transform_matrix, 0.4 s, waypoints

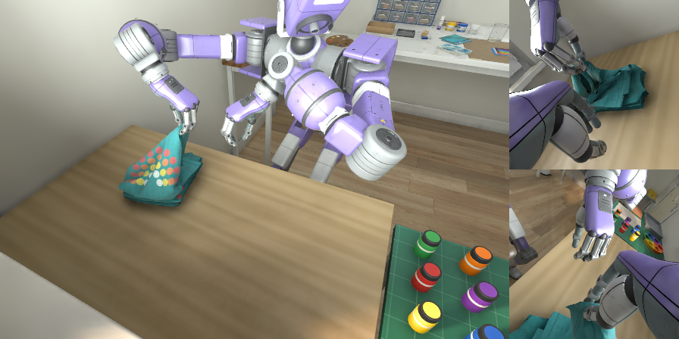R 504 -115 980, 3 -9 -100, -24 97 -10, 0, tips 14 33 124, 21 48 125, 5 49 127, -13 48 122. L 410 -16 933, 9 -6 -99, -83 55 -10, 20, tips 15 -29 124, 21 -64 125, 4 -65 125, -13 -65 121. Base. Camera 897 420 1404, -58 -45 -67, -61 79 -1
right matrix: -0.970 -0.243 0.025 0.504 -0.245 0.965 -0.092 -0.115 -0.002 -0.096 -0.995 0.980; gripper: 0.000; thumb: 0.014 0.033 0.124; index: 0.021 0.048 0.125; middle: 0.005 0.049 0.127; ring: -0.013 0.048 0.122
left matrix: -0.553 -0.829 0.086 0.410 -0.833 0.550 -0.059 -0.016 0.001 -0.104 -0.995 0.933; gripper: 0.020; thumb: 0.015 -0.029 0.124; index: 0.021 -0.064 0.125; middle: 0.004 -0.065 0.125; ring: -0.013 -0.065 0.121
base: 0.000 0.000 0.000

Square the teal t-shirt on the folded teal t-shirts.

right matrix: -0.970 -0.242 0.035 0.460 -0.244 0.961 -0.131 -0.140 -0.002 -0.135 -0.991 0.922; thumb: 0.020 0.069 0.108; index: 0.018 0.029 0.115; middle: 0.005 0.037 0.120
left matrix: -0.553 -0.829 0.087 0.410 -0.833 0.550 -0.058 -0.016 0.000 -0.105 -0.994 0.934; index: 0.021 -0.065 0.125; ring: -0.013 -0.065 0.122
